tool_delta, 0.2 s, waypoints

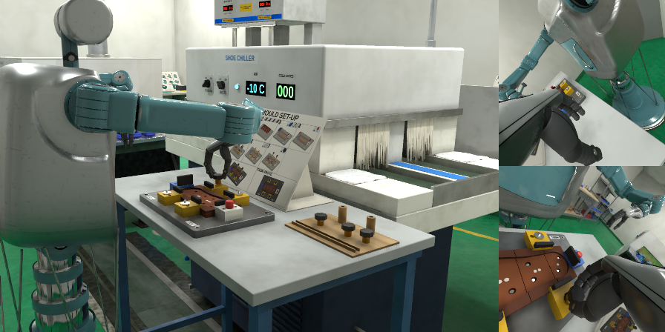R -93 357 1426, 1 100 -1, -85 1 53, 23, tips 14 28 124, 24 66 125, 7 65 125. L -431 289 1634, 0 100 0, -40 0 92, 64, tips 15 -7 124, 21 -87 126, 4 -86 125. Base. Camera 442, 0 23 97, 100 -1 0

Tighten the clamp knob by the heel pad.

R502499500499500552485t503516496i498491498m500492496 L500500500500500500501t500500500i500500500m500500500 B500500500
